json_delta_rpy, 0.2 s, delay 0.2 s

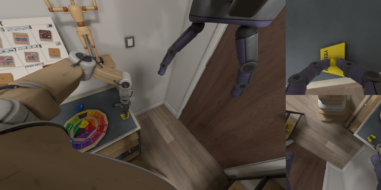R 283 24 530, 0 0 -100, 0 100 0, 126, tips 0 -74 146, 0 74 147. L 363 347 35, -11 9 -99, 63 78 0, 7, tips 0 12 146, 0 -11 147. Base. Camera 87 41 651, 61 33 -72, 48 -88 0

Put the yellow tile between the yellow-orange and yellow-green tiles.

{"right": {"position": {"x": 0.0, "y": -0.3, "z": 0.0}}, "left": {"position": {"x": -14.0, "y": 23.7, "z": 27.2}, "rotation": {"roll": 0.0, "pitch": -0.1, "yaw": 0.9}, "grip": 0.00, "index": {"index_x": 0.0, "index_y": 1.1, "index_z": -0.3}}}
